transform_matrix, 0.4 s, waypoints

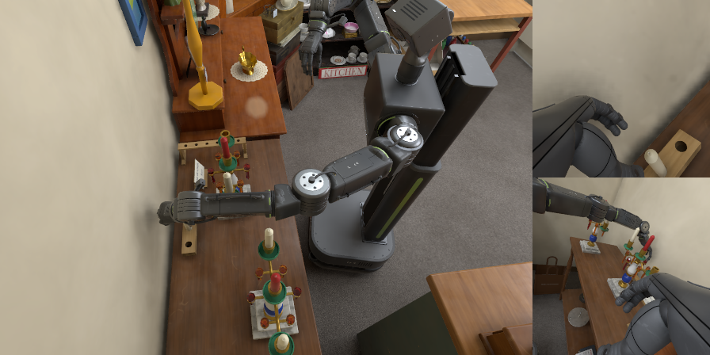R 326 -121 332, -18 21 -96, 51 86 9, 50, tips 13 8 105, 20 71 106, 5 70 105, -9 34 55, -18 33 50. L 697 413 159, -1 -25 -97, -100 2 0, 45, tips 12 -11 105, 20 -68 105, 6 -68 105, -8 -34 55, -18 -33 50. Base. Camera 376 803 951, 7 -58 -81, -99 -13 0
right matrix: -0.842 0.509 -0.180 0.326 0.474 0.856 0.207 -0.121 0.260 0.089 -0.961 0.332; gripper: 0.050; thumb: 0.013 0.008 0.105; index: 0.020 0.071 0.106; middle: 0.005 0.070 0.105; ring: -0.009 0.034 0.055; little: -0.018 0.033 0.050
left matrix: -0.018 -1.000 -0.008 0.697 -0.968 0.020 -0.250 0.413 0.250 0.003 -0.968 0.159; gripper: 0.045; thumb: 0.012 -0.011 0.105; index: 0.020 -0.068 0.105; middle: 0.006 -0.068 0.105; ring: -0.008 -0.034 0.055; little: -0.018 -0.033 0.050
base: 0.000 0.000 0.000

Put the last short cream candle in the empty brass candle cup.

right matrix: -0.841 0.509 -0.181 0.325 0.473 0.856 0.207 -0.121 0.260 0.088 -0.962 0.332; thumb: 0.013 0.007 0.105; index: 0.020 0.070 0.106
left matrix: -0.008 -1.000 0.002 0.698 -0.965 0.007 -0.262 0.409 0.262 -0.004 -0.965 0.136; ring: -0.009 -0.034 0.055; little: -0.018 -0.033 0.049
